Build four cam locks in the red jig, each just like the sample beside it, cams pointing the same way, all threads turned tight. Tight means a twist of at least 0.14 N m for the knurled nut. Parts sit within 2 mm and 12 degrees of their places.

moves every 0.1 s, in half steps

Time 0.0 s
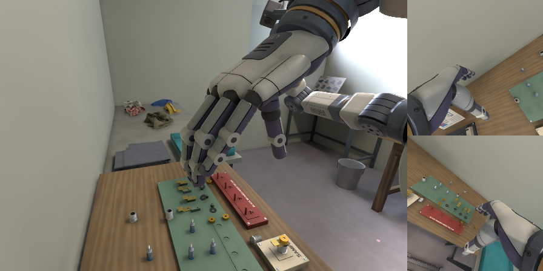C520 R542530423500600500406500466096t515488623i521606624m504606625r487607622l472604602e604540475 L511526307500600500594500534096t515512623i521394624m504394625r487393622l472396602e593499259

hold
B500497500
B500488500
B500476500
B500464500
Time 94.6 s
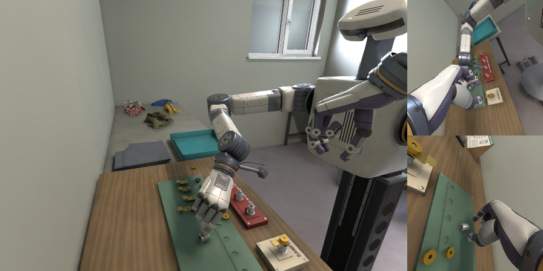C520 R503599355456589489496486401018t515524624i515570626m507544574r490541566l479539559e517546466 L563540342500600499554500416025t515473624i524433625m506433625r490460566l479461559e612549278

R501514504513434527500e496440507
R501514502512438524500e497436495 Le500502500
R501514502511452520500
R500514500507468512500
R500520500505482505500
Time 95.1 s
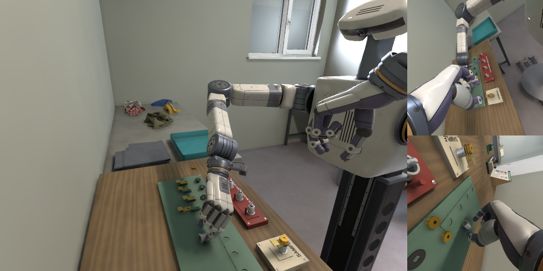C520 R503603355448582475542499409018t515524624i515570626m507544574r490541566l479539559e517533465 L563540342500600499554500416025t515473624i524433625m506433625r490460566l479461559e612549278

R499522502
R501524502
R502520501
R501512498
hold
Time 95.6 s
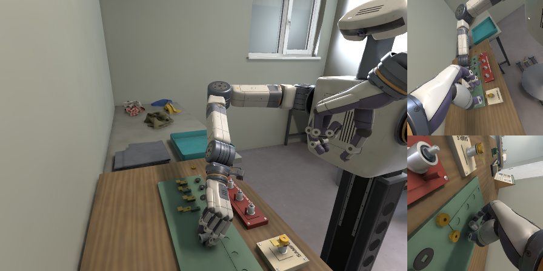C520 R503607355449582474545500411018t515524624i515570626m507544574r490541566l479539559e517535464 L563540342500600499554500416025t515473624i524433625m506433625r490460566l479461559e612549278

R500502500
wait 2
R498500499t500505500i500494500
R497500497
Ri501493499
Rt500504500i501493499
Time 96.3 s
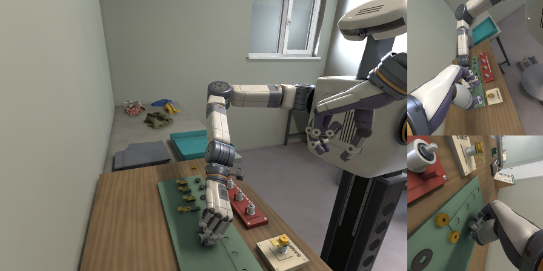C520 R502607355449582474545500411011t515528624i515564626m507544574r490541566l479539559e517535464 L563540342500600499554500416025t515473624i524433625m506433625r490460566l479461559e612549278

Ri501494500
Rt500504500
Rt500501500i500499500
R500500500t500505499i500495498m500500498r500500499l500500499
R500494500t500504499i500496498m500500497r500500497l500500497
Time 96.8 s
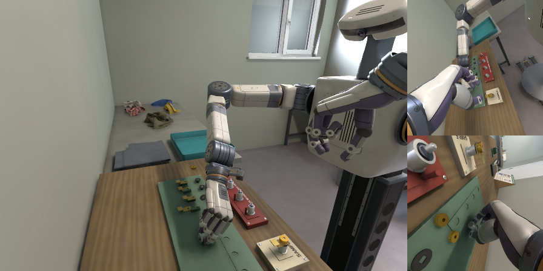C520 R502607355449582474545500411007t515530624i515560626m507544574r490541565l479539559e517535464 L563540342500600499554500416025t515473624i524433625m506433625r490460566l479461559e612549278

R500488500t500506499i501495499m500500497
R500478500m500500497r500500497
R500474500m500500497r500501498l500501498
R499476498498504491500
R498484499497510481500
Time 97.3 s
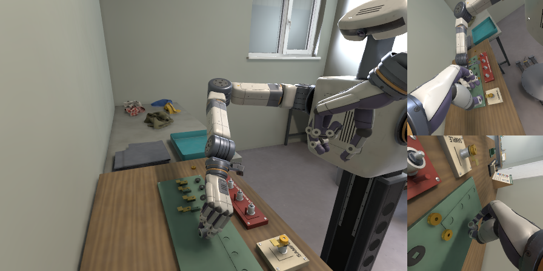C520 R502603355450583475544499410007t515531625i516560626m507544569r490541561l478540555e517531464 L563540342500600499554500416025t515473624i524433625m506433625r490460566l479461559e612549278

R494490498497516464500
R492490500497522449500
R492490498496528439500
R492492500495530434500
R491492502495530434500
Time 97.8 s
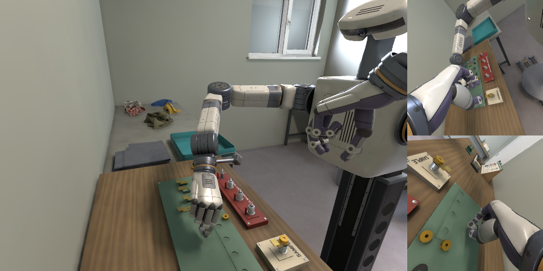C520 R502601355485597479521482404007t515531625i516560626m507544569r490541561l478540555e517537465 L563540342500600499554500416025t515473624i524433625m506433625r490460566l479461559e612549278

R491494502495530434500
R491494502495530434500e503540503
R491496502495530434500e504536501
R489496501497528435500
R491498504497528435500
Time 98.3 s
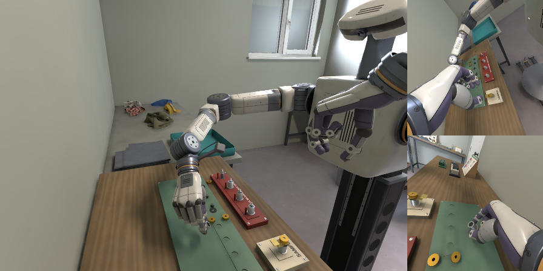C520 R502599355534590473483477404007t515531625i516560626m507544569r490541561l478540555e517547466 L563540342500600499554500416025t515473624i524433625m506433625r490460566l479461559e612549278

R491502504495530434500
R492508506495530436500
R493514504497530437500
R495514505498526441500e515554506
R495512503498520456500t501504499m500500499r500500499e515552504
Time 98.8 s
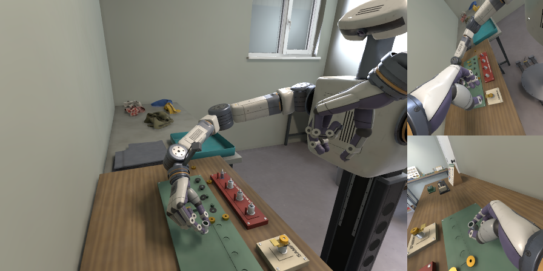C520 R501599356568560457451493413007t515531625i516560626m507544569r490541561l478540555e520559467 L563540342500600499554500416025t515473624i524433625m506433625r490460566l479461559e612549278

R498512501498514470500
R500516500498508485500
R502524501
R500524500
R498520499
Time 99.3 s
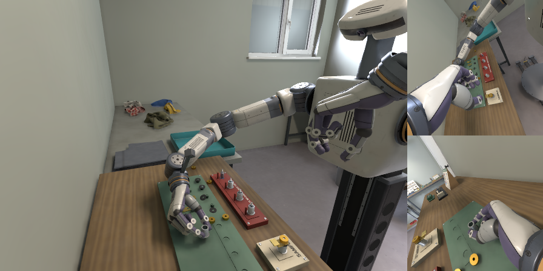C520 R501604356572550452445500416007t515530625i516560626m507544568r490541560l478540555e522566467 L563540342500600499554500416025t515473624i524433625m506433625r490460566l479461559e612549278

R500512500
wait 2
R500504500
hold
Rt501506499i500494498
hold
